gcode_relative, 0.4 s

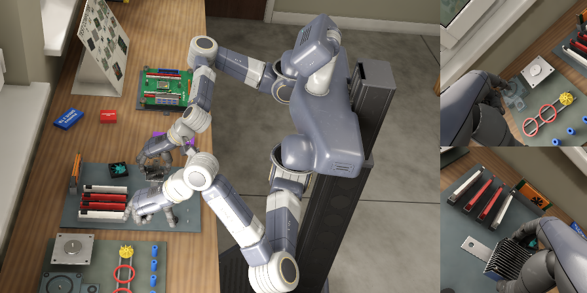R 469 58 91, 0 0 -100, 100 10 0, 51, tips 15 13 125, 23 78 125, 6 79 125, -10 42 56, -22 42 51. L 431 397 250, 1 0 -100, -100 0 -1, 72, tips 15 13 123, 15 -106 123, 6 -43 74, -10 -40 66, -21 -39 59. Base. Camera 298 1274 1293, -1 -75 -66, -99 -8 11

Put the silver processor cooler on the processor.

T1 G91 G1 X8.7 Y-78.6 Z33.5 A0.1 B-0.1 C-13.8 S35.6
T2 G91 G1 X0.1 Y-0.3 Z0.1 A0.0 B0.0 C0.0 S72.2
